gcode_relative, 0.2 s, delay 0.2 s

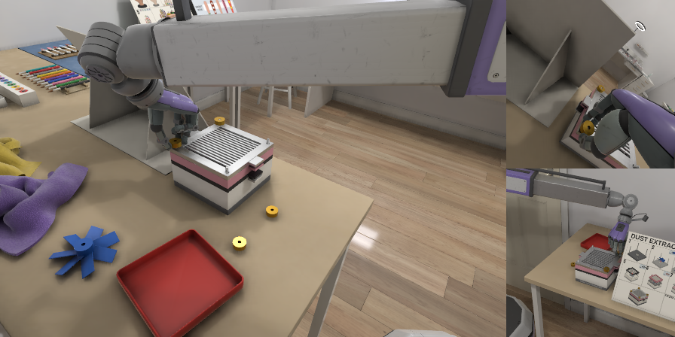R 809 113 880, 0 0 -100, -9 -100 0, 21, tips 15 29 123, 24 65 123, 6 65 123, -8 32 79, -18 32 71. Base. Camera 391 517 1216, 40 -71 -58, -85 -52 5

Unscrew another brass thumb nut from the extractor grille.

G91 G1 X0.0 Y0.0 Z0.0 A0.0 B0.0 C0.7 S3.0
M100 (thumb) 1.4 15.8 -5.5
M100 (index) -1.3 -6.6 -2.1
M100 (middle) 0.0 -4.2 -3.8
M100 (ring) -0.1 -0.8 -3.2
M100 (little) 1.3 -1.4 -3.6
